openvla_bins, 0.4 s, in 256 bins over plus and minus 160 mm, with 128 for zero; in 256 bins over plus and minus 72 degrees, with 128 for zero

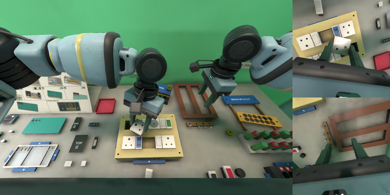R 235 1 420, 0 64 77, -2 -77 64, 55. L -25 93 362, -17 83 53, -88 -37 30, 43. Base. Head 0 50. Camera 447, 0 -64 -77

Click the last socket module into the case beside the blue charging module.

128 128 128 128 128 128 128 144 142 115 127 166 173 78 128 128 128 128 128
